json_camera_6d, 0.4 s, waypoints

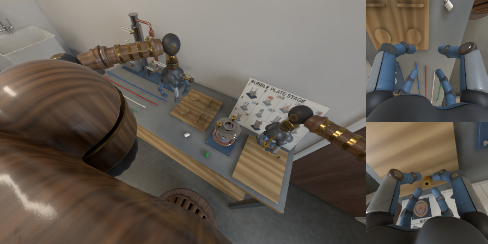R 503 130 803, 1 57 82, 18 -81 56, 47, tips 0 -33 179, 33 0 179, 0 33 179, -33 0 179. L -50 -169 800, 0 57 82, 21 80 -56, 84, tips 0 52 179, 52 0 179, 0 -52 179, -52 0 179. Camera 1610, 0 -57 -82
{"right": {"position": [0.503, 0.130, 0.803], "rotation": [-0.983, -0.146, 0.108, 0.181, -0.807, 0.562], "gripper": 0.047, "thumb": [0.000, -0.033, 0.179], "index": [0.033, 0.000, 0.179], "middle": [0.000, 0.033, 0.179], "ring": [-0.033, 0.000, 0.179]}, "left": {"position": [-0.050, -0.169, 0.800], "rotation": [0.977, -0.177, 0.119, 0.213, 0.801, -0.559], "gripper": 0.084, "thumb": [0.000, 0.052, 0.179], "index": [0.052, 0.000, 0.179], "middle": [0.000, -0.052, 0.179], "ring": [-0.052, 0.000, 0.179]}}

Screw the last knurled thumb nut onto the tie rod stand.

{"right": {"position": [0.503, 0.135, 0.808], "rotation": [-0.983, -0.148, 0.110, 0.184, -0.808, 0.559], "gripper": 0.047, "thumb": [0.000, -0.033, 0.179], "index": [0.033, 0.000, 0.179], "middle": [0.000, 0.033, 0.179], "ring": [-0.033, 0.000, 0.178]}, "left": {"position": [-0.050, -0.169, 0.800], "rotation": [0.977, -0.177, 0.119, 0.213, 0.801, -0.559], "gripper": 0.084, "thumb": [0.000, 0.052, 0.179], "index": [0.052, 0.000, 0.179], "middle": [0.000, -0.052, 0.179], "ring": [-0.052, 0.000, 0.179]}}
